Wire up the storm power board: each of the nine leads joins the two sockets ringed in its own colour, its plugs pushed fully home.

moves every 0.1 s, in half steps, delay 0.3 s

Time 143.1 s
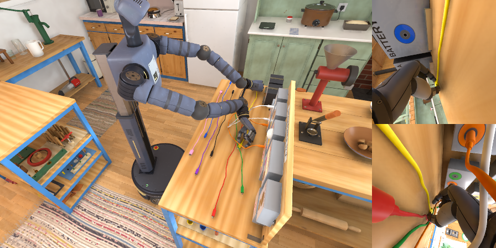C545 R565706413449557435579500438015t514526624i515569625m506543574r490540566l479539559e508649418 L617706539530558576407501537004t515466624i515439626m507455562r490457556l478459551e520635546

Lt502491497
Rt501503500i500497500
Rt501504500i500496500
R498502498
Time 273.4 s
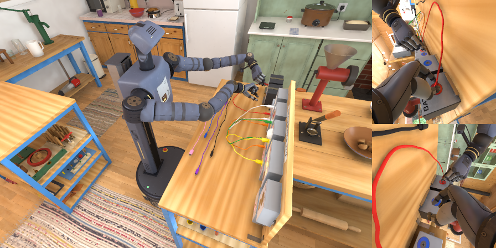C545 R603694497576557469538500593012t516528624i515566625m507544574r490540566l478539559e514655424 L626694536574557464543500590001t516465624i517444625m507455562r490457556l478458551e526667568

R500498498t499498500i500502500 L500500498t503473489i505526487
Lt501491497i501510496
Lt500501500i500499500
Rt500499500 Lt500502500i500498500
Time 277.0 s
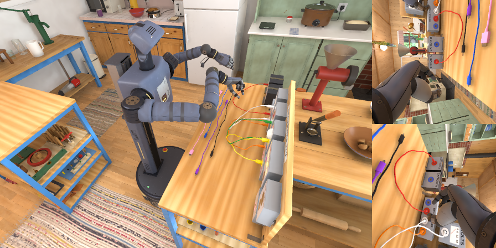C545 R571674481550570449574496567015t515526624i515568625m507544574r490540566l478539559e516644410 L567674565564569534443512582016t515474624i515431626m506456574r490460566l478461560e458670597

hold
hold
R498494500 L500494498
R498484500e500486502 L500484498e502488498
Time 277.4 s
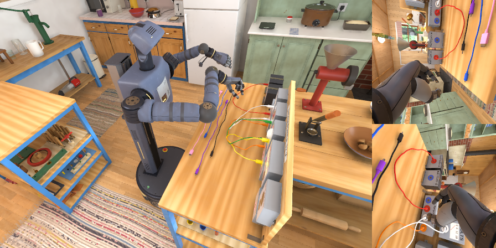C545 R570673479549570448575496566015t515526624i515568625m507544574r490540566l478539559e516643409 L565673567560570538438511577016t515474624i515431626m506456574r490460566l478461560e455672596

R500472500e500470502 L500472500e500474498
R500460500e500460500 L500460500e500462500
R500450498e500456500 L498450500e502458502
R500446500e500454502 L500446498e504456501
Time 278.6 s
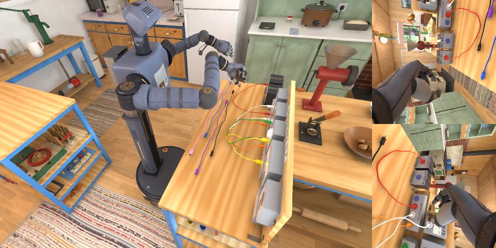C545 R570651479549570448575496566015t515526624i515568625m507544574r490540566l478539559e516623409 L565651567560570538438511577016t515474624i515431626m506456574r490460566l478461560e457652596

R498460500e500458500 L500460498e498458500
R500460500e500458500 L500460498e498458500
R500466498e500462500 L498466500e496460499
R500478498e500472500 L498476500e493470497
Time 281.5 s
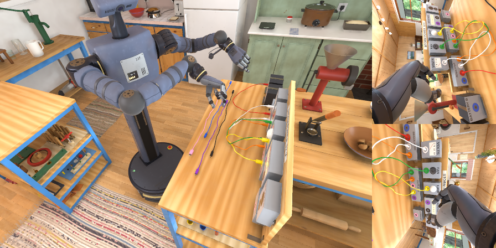C545 R528635412510570430599496509015t515526624i515568625m507544574r490540566l478539559e444606385 L575635486571570497494511599016t515474624i515431626m506456574r490460566l478461560e503635573

hold
hold
L498498499
hold
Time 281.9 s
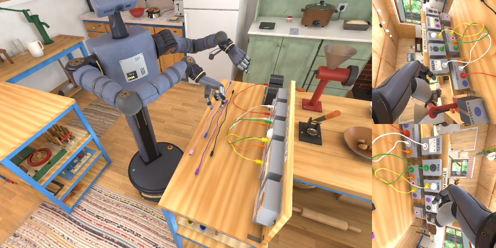C545 R527636411508570429600496508015t515526624i515568625m507544574r490540566l478539559e442606385 L575636484571570495495511599016t515474624i515431626m506456574r490460566l478461560e504635572

hold
hold
R489516498503504500500 L490516518500488503500 B500500500
R477532496503510500500 L480534538499476504500
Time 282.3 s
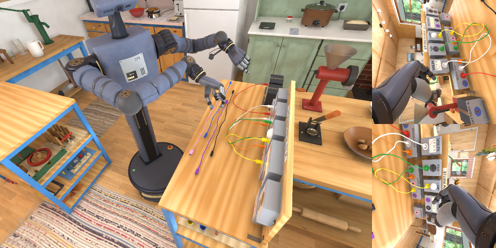C545 R527635411508570429600496508015t515526624i515568625m507544574r490540566l478539559e443606386 L575635484571570495495511599016t515474624i515431626m506456574r490460566l478461560e504635572

R467546492504514501500 L472546550500468506500
R461552493506514500500 L470550553500466506500
R460558491507516501500 L471550554499466507500
R458560490507518501500 L473550556501466508500
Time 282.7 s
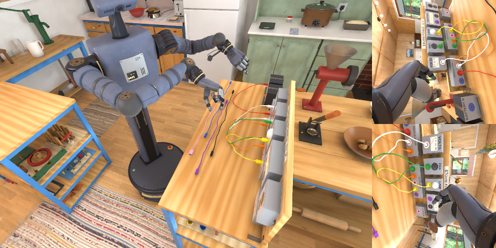C545 R525639410506571430600496504015t515526624i515568625m507544574r490540566l478539559e442608385 L573639488570571501487511598016t515474624i515431626m506456574r490460566l478461560e499638573

R458562490507518501500 L473552556502464507500
R458562490507518501500e483534493 L473552556500464506500
R458562493507518501500 L471550554499464507500
R458560490507518501500 L473550556501466508500
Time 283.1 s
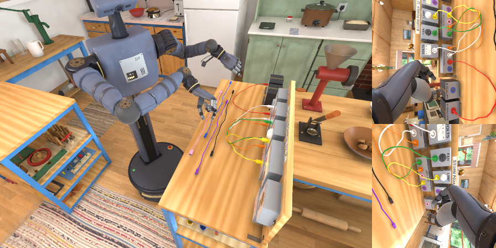C545 R516651409498575433600496492015t515526624i515568625m507544574r490540566l478539559e439616383 L566650501564575518462510592016t515474624i515431626m506456574r490460566l478461560e484646573

R458560490507516501500 L474552557501466508500
R460560491507516501500 L474552557502464507500
R464560492504516501500 L473552556500464506500
R470558492504514501500e483530501 L474552554499466507500
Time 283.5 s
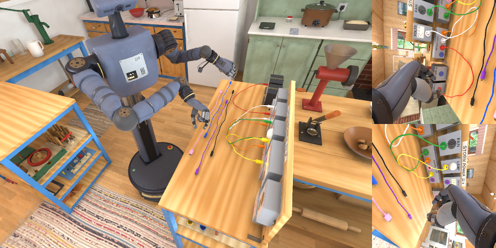C545 R507665407489578439598497479015t515526624i515568625m507544574r490540566l478539559e434624381 L560661514553578534438508578016t515474624i515431626m506456574r490460566l478461560e470652570

R477556493504512501500e486526501 L476556551501466508500
R486550495504508501500e489524504 L480560544502468507500e461520471
R493544499503506500500 L488562532500474506500e478504489
R496538499503504500500 L494558519500480503500e488500495
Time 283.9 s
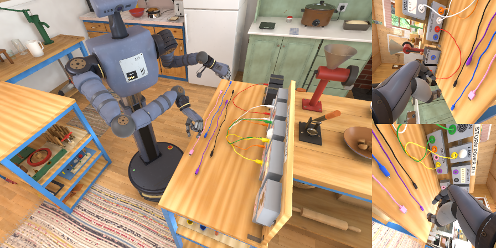C545 R499678405482580444595499468015t515526624i515568625m507544574r490540566l478539559e430632381 L554673526538581545420504560016t515474624i515431626m506456574r490460566l478461560e456657565

R499532502502504501500 L498548509500486503500e494508492
R500524500500502500500 L499536502500492503500e501504496
R500514500 L501518498e503498503
Le502498504
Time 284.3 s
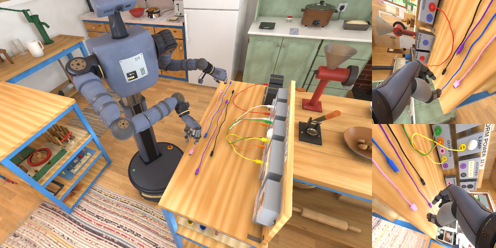C545 R496688405479582447593500463015t515526624i515568625m507544574r490540566l478539559e427637382 L550686534525582552409501542016t515474624i515431626m506456574r490460566l478461560e450660561

L498500499
hold
hold
hold
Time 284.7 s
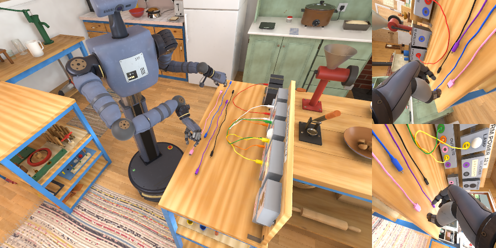C545 R496691405478582447593500462015t515526624i515568625m507544574r490540566l478539559e427639383 L550691534522582553408500539016t515474624i515431626m506456574r490460566l478461560e451660561

L502500501
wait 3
R502518501486502507500e510518522 L498518499514498493500e500500500
R502538504474502512500e519534546 L498536496527498487500e500504497
R502546507467500514500e519542557 L498546493533500486500e502506494
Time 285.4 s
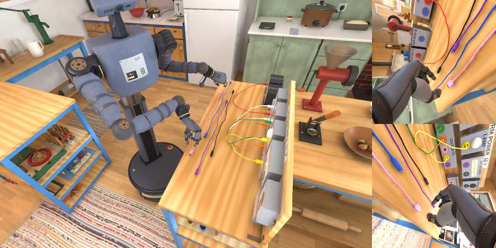C545 R496691405478582447593500462015t515526624i515568625m507544574r490540566l478539559e427639383 L550691534522582553408499539016t515474624i515431626m506456574r490460566l478461560e451660561

R503544505467500514500e517540557 L498546493532500488500e507508492
R502542504472500510500e509540553 L497542495526500488500e502512486
R500538503478500507500e500536545 L497538497519500490500
R499532502488500505500e494530532 L497530497512502495500
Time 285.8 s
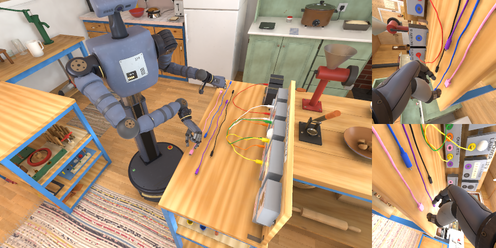C545 R497697405472571435592500461015t515526624i515568625m507544574r490540566l478539559e430645391 L550697534527571565408500538016t515474624i515431626m506456574r490460566l478461560e451661560

R499524502e493522517 L498522499
Re495510506 L500512500501500498500
R500504500
hold
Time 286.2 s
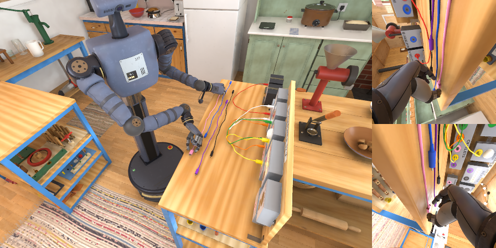C545 R497705405468558425592500461015t515526624i515568625m507544574r490540566l478539559e431652401 L550705533532558575408500539016t515474624i515431626m506456574r490460566l478461560e451664557

Li500501500
Rt501504500i500497500 Lt501497501i500505500
Rt501505500i500496500 Lt501496500
R498502499e492508501 L502502501t501495500i501506500
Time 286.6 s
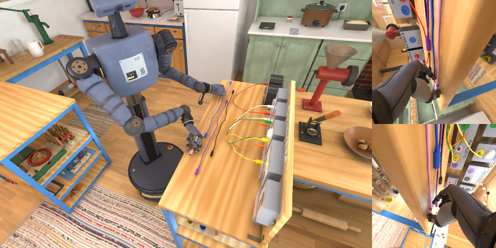C545 R497706405468557425592500461015t514526624i515568625m507544574r490540566l478539559e431653402 L550706533532557576408501539016t514474624i515431625m506456574r490460566l478461560e451664556

R498502499t501504500i500495500e492510501 Lt501494500i501507500
Rt501504500i501495500 L499502502i501508500
Rt501504500i501494500 Lt501495500i501509499
Rt501504500i501493499 Lt501495500i502510499
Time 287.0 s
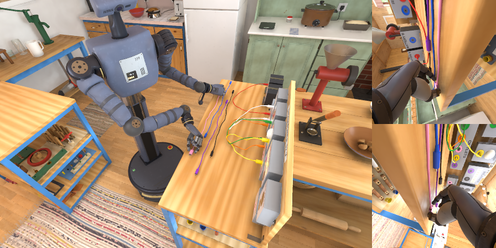C545 R497706405468557425592500461011t514529624i515567625m507544574r490540566l478539559e430654402 L550706533532557576408501539011t514471624i515434626m506456574r490460566l478461560e451664556

Rt501504500i501492499 Lt501498499i501506498
Rt500504500i501492499 Lt501492497i502512496m500500499r500500499l501500499
Rt501503499i501494498 Lt502485495i503517494m500500497r500500497l501500497
Rt501510497i502488496m500500498r500500498l501501499 Lt502482494i503520493
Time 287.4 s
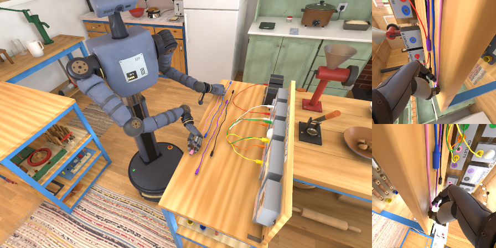C545 R497706405468557424592500461005t514533624i515564626m507544574r490540566l478539559e430655402 L550706533532557576408501539005t514467625i515438627m506456574r490460566l478461560e451664556

Rt502516494i503482493m500500497r500500497l501501497 Lm500500497r500500497l501500497
Rt502516494i503481493m500500497 Lm500500497r500500497
Rt502516494m500500497r500500497l500500498 Lm500500497l500500498
Rm500500497r500500497l500500498 Lm500500497r500500497l500500498
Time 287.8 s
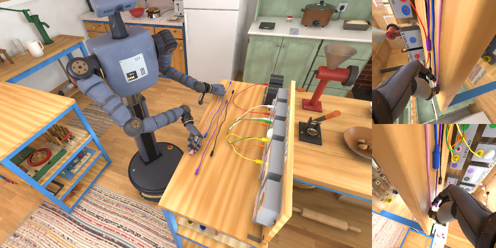C545 R497706405468557424592500461003t515535624i515562626m507544573r490540565l479539558e430655402 L550706533532557576408501539003t515466624i515440626m506456572r490460564l479461557e451664556

Rm500500497l500500498
Rm500500497r500500497l501501498 Li504520492m500500497r500499497l500499498
hold
Rm500500497r500501497l500501498 Lm500500497r500499498l500499498
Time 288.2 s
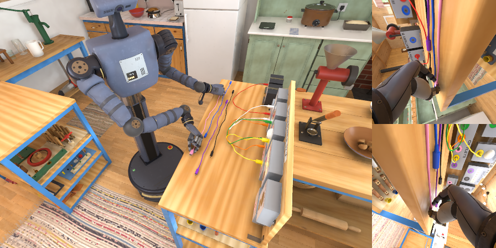C545 R497706405468557424592500461002t515535624i515562626m507544569r491540561l479540555e430655402 L550706533532557576408501539003t515466624i515440626m507456568r490460560l479461554e451664556

hold
Rm500500497r499501498l500500498 Lm500500497r500499498l500499499
hold
Rm500501498r499501499l500501499
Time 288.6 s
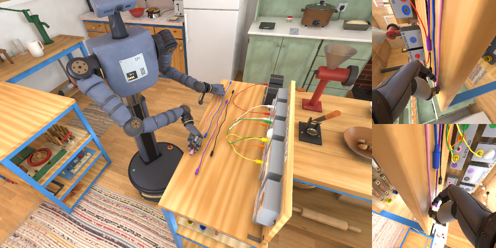C545 R497706405468557424592500461002t515536624i515562626m507545566r491541558l479541553e430655402 L550705533533557576408501539003t515466624i516440626m507456565r490459558l478459552e451664556

Lm500499500r500498499
R498504499e497496503 Le501494498
Re498490506 L497506500e500488497
R498506499e496484510 Le498482493
Re497480513 L497508500e499476492
Re497476516 Le501472490
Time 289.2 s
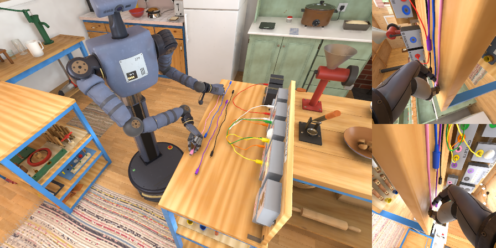C545 R497706405468557424592500461003t515535624i515562626m507546563r490542556l478542551e430654402 L550705533532557576408501539004t515466624i517440626m507455563r490457556l478459551e451664556

Re497476516 Le499472489
R497504500e498478514 L497506500t503483494e501474490
Re498482511 Le501478493
Re498486509 Le500484494
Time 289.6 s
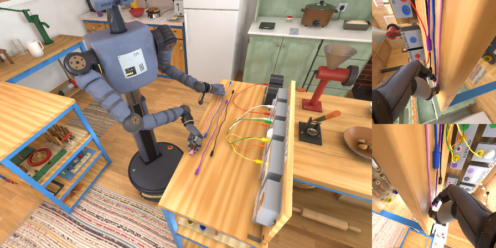C545 R497706405468557424592500461003t515535624i515562626m507546563r490542556l478542551e429650405 L550705533533557576408501539004t515466624i517440626m507455563r490457556l478459551e451659555

hold
hold
hold
hold
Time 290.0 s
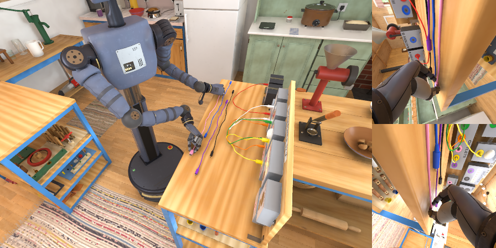C545 R497706405468557424592500461003t515535624i515562626m507546563r490542556l478542551e429646408 L550705533533557576408501539004t515466624i517440626m507455563r490457556l478459551e451654553

hold
R497502497 L500504497 B500500501
R495502496 L500504494 B500500504
R495504493 L501506493500502503500 B500500508
R495504493500502500500 L502506491 B500500511
R494502495501504501500 L502506491500502503500 B500500514
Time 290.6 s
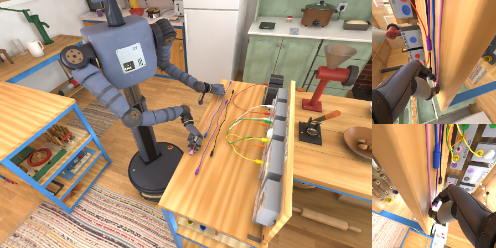C545 R497706405468557424592500461003t515535624i515562626m507546563r490542556l478542551e429646408 L550705533532557576408501539004t515466624i517440626m507455563r490457556l478459551e451654553

R493502493501504501500 L504506487499504501500 B500500517
R490502488501504501500 L506506481499504501500t504483494i502520493 B500500520
R485502483503506500500 L509506476500504503500 B500500521
R483502480501508499500 L511504472500506503500 B500500522
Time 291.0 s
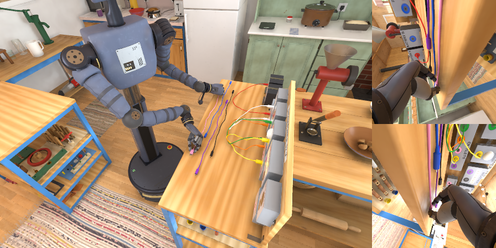C545 R497706406469557424593500462003t515535624i515561625m507546563r490542556l478542551e431646407 L549705535531556576407501538004t515466624i517440626m507455563r490457556l478459551e450655553

R480504477500508500500 L513504468499508501500 B500500522
R478502477501508501500 L515504464499508501500 B500500522
R478502476501508501500 L514504462499508501500 B500500521
R479502476501508501500 L514504461499508501500 B500500521
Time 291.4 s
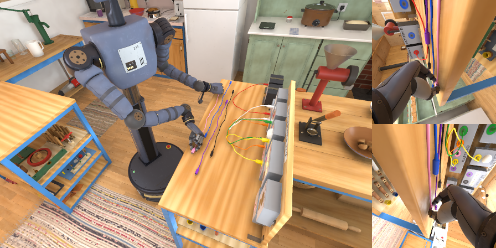C545 R499706408471557423593499464003t515535624i515561625m507546563r490542556l478542551e433646406 L548706538530557577407500536004t516466624i515440626m507455563r490457556l478459551e448656554

R479502476501508502500 L513504463498508501500 B500500519
R481502477502508499500 L513504466500508500500 B500500517
R481504477502508499500 L512504467500506500500 B500500514
R483504478501506502500 L511502469500506503500 B500500511
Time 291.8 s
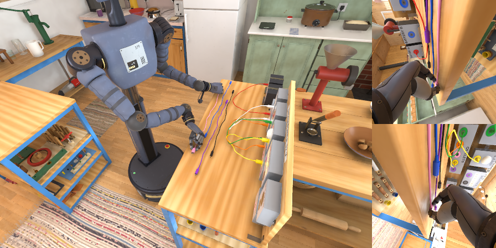C545 R499706408471557423594500465003t515535624i515561625m507546563r490542556l478542551e436647403 L548706538529557577406501535004t515466624i515440626m507455563r490457556l478459551e447659553

R484504479501506502500 L511502471498506501500 B500500507
R487504482501506502500e496496488 L509502476498506501500 B500500504
R488504487 L506504481
R489504488500504500500 L504504485500502500500
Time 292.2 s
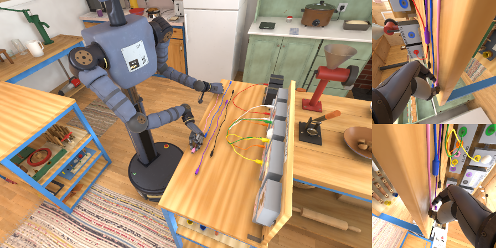C545 R499706408471557423593500464003t515535624i515561625m507546563r490542556l478542551e437647401 L549706537530557577407500536004t515466624i515440626m507455563r490457556l478459551e446661552

R492504489500504500500 L503504488500502500500e507500502
L501502492498502501500
hold
R498502497
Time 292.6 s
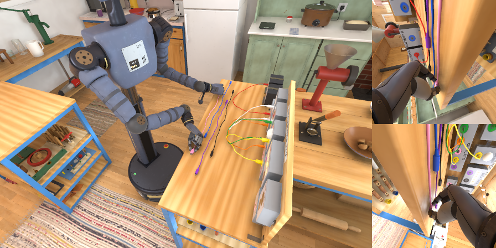C545 R497706406470557424593499462003t515535624i515561625m507546563r490542556l478542551e436647399 L550706535531557576407500538004t515467624i515440626m507455563r490457556l478459551e447661551

hold
hold
hold
R500482500500500500500 L498470494500502503500
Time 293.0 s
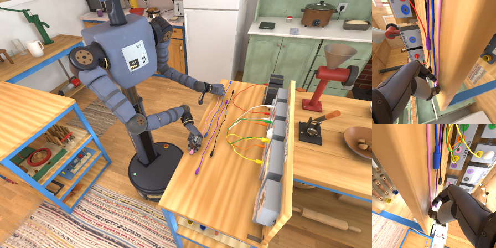C545 R497706405469557424592499462003t515535624i515561625m507546563r490542556l478542551e436647399 L550706534532557576408500539004t515467624i515440626m507455563r490457556l478459551e448661552

R499462498 L494442482500506503500
R495446486500494500500t502514495i502485495r500501499 L484438452498518501500t500488496i502513495
R486444475500488500500t502509497i502490497 L472452423498528501500t499492498i501509497
R478448461500480500500t501507498i501492498r500501500 L466458408500532500500
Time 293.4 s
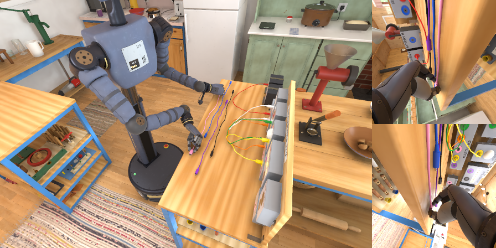C545 R496705405469557424592500461003t515535624i515561625m507546563r490542556l478542551e436647398 L550704533532557576408499539004t517467624i516440626m507455563r490457556l478459551e448661552

R472458453500476500500t501508498 L465462404500534500500r499500500e500496507
R472462449500476500500m500499500 L467464402500536500500
R474462449500474500500e455454424 L469464406500536500500t501489497i502511497
R473462450498474501500e452448426 L469464406500536500500t501491497i501509497
